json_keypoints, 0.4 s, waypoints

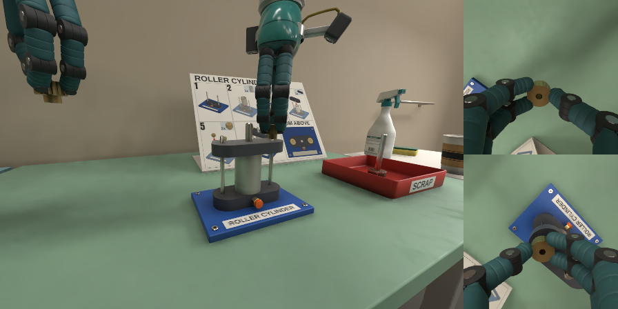R 461 -57 131, 1 0 -100, -95 31 -1, 14, tips 0 -16 145, 12 14 145, -12 16 146. L 385 207 180, -1 1 -100, 45 89 0, 14, tips 0 16 145, 12 -16 146, -12 -15 146. Base. Head 1 13. Camera 193 2 141, 97 2 -22, 2 -100 0
{"right": {"points": [460.0, -57.6, 251.1, 477.1, -62.5, 131.2, 444.5, -51.9, 131.0], "thumb": [0.0, -16.5, 144.7], "index": [11.5, 13.8, 145.1], "middle": [-11.5, 16.0, 145.7]}, "left": {"points": [386.1, 205.9, 300.4, 392.7, 222.0, 180.5, 377.4, 191.3, 180.4], "thumb": [0.0, 16.3, 144.6], "index": [11.5, -15.5, 145.9], "middle": [-11.5, -14.8, 145.9]}, "base": [0.0, 0.0, 0.000], "head": [0.024, 0.223]}

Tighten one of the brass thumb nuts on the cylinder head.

{"right": {"points": [459.4, -57.1, 252.0, 463.2, -66.1, 132.0, 457.2, -47.0, 132.1], "thumb": [0.0, 3.1, 135.8], "index": [11.5, 2.6, 140.8], "middle": [-11.5, 1.2, 139.9]}, "left": {"points": [386.0, 206.3, 300.4, 389.4, 216.1, 180.4, 380.2, 197.9, 180.4], "thumb": [0.0, -2.5, 135.7], "index": [11.5, -3.4, 141.7], "middle": [-11.5, 3.3, 137.7]}}
